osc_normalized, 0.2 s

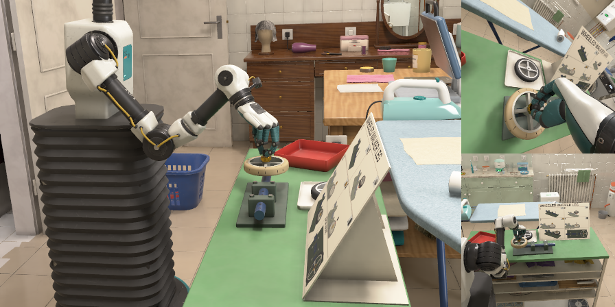R 558 -271 122, 0 0 -100, 87 -50 0, 8, tips 15 35 124, 23 58 125, 6 59 125, -10 41 57, -22 41 52. Base. Camera 726 -1840 588, -16 94 -29, 99 15 -4

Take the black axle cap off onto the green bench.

[0.001, 0.001, 0.004, 0.000, 0.000, 0.000, 1.00, 0.006, 0.042, -0.022, -0.007, -0.029, -0.010, 0.001, -0.022, -0.012, 0.002, 0.008, -0.005, -0.003, 0.008, -0.008, 0.000, 0.000, 0.000]
